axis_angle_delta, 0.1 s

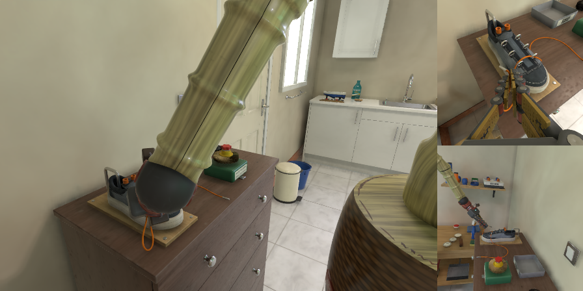R 617 -57 103, 48 -61 -63, -78 -62 0, 3. Base. Camera 354 389 440, 18 -92 -33, -98 -20 1

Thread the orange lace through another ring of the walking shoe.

position: -0.2 -0.9 -0.1; rotation: -0.76 -0.65 0.01 7.8; gripper: 0.0
base: 0.0 0.0 0.0
